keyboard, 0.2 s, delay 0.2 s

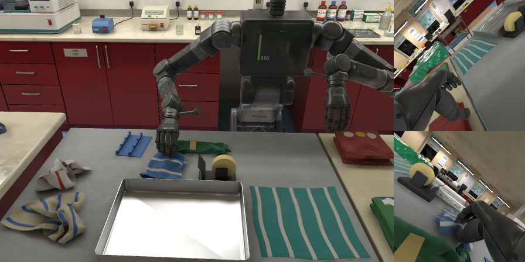R -94 688 1009, -3 82 -58, -4 -58 -82, 7, tips 15 36 124, 21 58 125, 4 59 125, -13 59 121, -27 61 109. L 472 592 1046, -2 99 -14, 18 14 97, 62, tips 15 -8 124, 21 -85 125, 4 -85 125, -13 -86 122, -28 -88 109. Base. Camera 1520, 0 51 86, 100 0 0

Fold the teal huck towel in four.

R> z8 middle 0 1 0
